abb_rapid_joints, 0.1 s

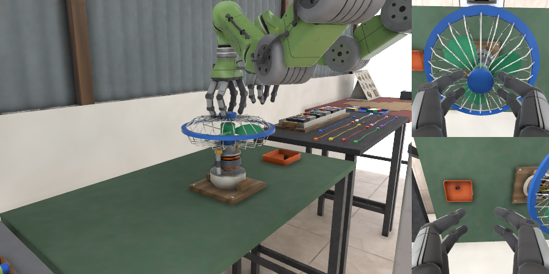R joints 8 -23 67 72 115 154 17, 450 -251 1010, 2 1 -100, 2 100 1, 50, tips 18 -33 146, 18 33 146, -18 33 146, -18 -33 147. L joints -29 -16 58 76 111 159 50, 413 8 1002, 1 -2 -100, 1 100 -2, 60, tips 18 38 146, 18 -38 146, -18 -37 146, -18 42 146. Torso joints 822. Base. Camera -145 733 1143, 65 -73 -23, -75 -66 -1
T_ROB_R: MoveAbsJ [8.5,-23.0,67.3,72.1,115.0,154.5,17.1], vmax, fine, tool0;
T_ROB_R: g_MoveTo 50.0;
T_ROB_R: Set_thumb [18.3,-32.8,146.4];
T_ROB_R: Set_index [18.4,33.2,146.5];
T_ROB_R: Set_middle [-18.4,33.0,146.3];
T_ROB_R: Set_ring [-18.4,-33.4,146.7];
T_ROB_L: MoveAbsJ [-29.3,-16.4,57.6,76.4,111.2,158.9,49.5], vmax, fine, tool0;
T_ROB_L: g_MoveTo 59.8;
T_ROB_L: Set_thumb [18.4,38.1,146.4];
T_ROB_L: Set_index [18.4,-37.7,146.0];
T_ROB_L: Set_middle [-18.4,-37.1,146.1];
T_ROB_L: Set_ring [-18.4,41.6,146.5];
Set_torso [822.4];
Set_base [0.0,0.0,0.0];

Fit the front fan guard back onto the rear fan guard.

T_ROB_R: g_MoveTo 49.5;
T_ROB_R: Set_thumb [18.3,-32.6,146.4];
T_ROB_R: Set_index [18.4,33.4,146.3];
T_ROB_R: Set_middle [-18.4,33.3,146.3];
T_ROB_R: Set_ring [-18.4,-33.3,146.7];
T_ROB_L: MoveAbsJ [-28.2,-19.8,65.4,73.1,107.8,162.6,45.1], vmax, fine, tool0;
T_ROB_L: g_MoveTo 58.9;
T_ROB_L: Set_thumb [18.1,37.0,146.5];
T_ROB_L: Set_index [18.4,-37.3,146.1];
T_ROB_L: Set_middle [-18.4,-37.3,146.1];
T_ROB_L: Set_ring [-18.4,38.8,146.9];
